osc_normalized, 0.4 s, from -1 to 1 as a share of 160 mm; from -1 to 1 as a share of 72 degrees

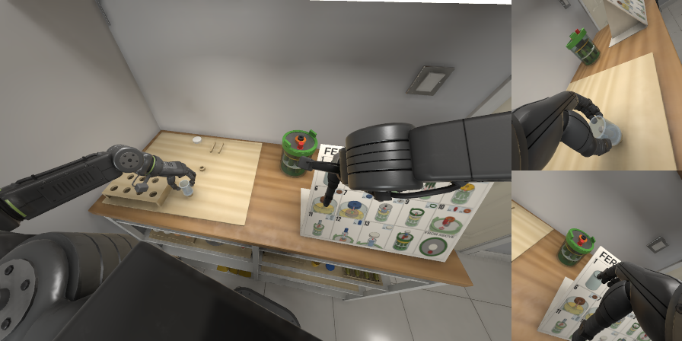R 402 -29 1106, 0 0 -100, 100 0 0, 81, tips 13 -10 103, 18 89 104, 3 90 105, -11 90 102, -24 88 86. L 344 406 932, 0 0 -100, -83 56 0, 33, tips 13 -16 105, 20 -61 105, 6 -61 105, -8 -34 56, -18 -33 50. Base. Head 24 49. Camera 123 33 1423, 59 26 -76, 41 -91 0

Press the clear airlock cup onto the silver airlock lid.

[0.000, 0.000, 0.000, 0.000, 0.000, 0.000, -1.00, 0.000, 0.000, 0.000, 0.000, 0.000, 0.000, 0.000, 0.000, 0.000, 0.000, 0.000, 0.000, 0.000, 0.000, 0.000, 0.000, 0.000, 0.000, 0.000, 0.000, 0.000, 0.64, 0.015, -0.135, -0.042, -0.007, 0.061, -0.018, -0.006, 0.054, -0.020, 0.000, 0.000, -0.012, -0.001, 0.000, -0.013, 0.000, 0.000, 0.000, 0.000, 0.000]
